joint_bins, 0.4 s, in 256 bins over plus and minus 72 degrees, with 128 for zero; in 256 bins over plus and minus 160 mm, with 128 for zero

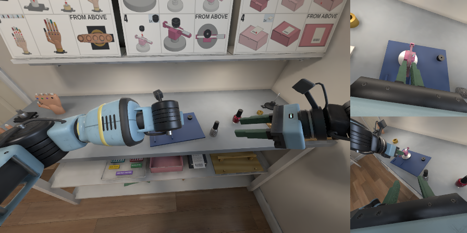R joints 88 78 -46 136 -89 47 1, 459 -206 948, 48 66 -58, 81 -58 0, 48. L joints 111 16 -82 105 -142 97 87, 583 26 848, 65 6 -76, 10 -99 1, 12. Torso joints 305. Base. Head -1 43. Camera 227 -2 1211, 73 -2 -68, -3 -100 0

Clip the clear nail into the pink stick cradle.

144 92 117 100 124 167 117 92 129 128 129 129 129 130 128 62 128 128 128 128 128 128
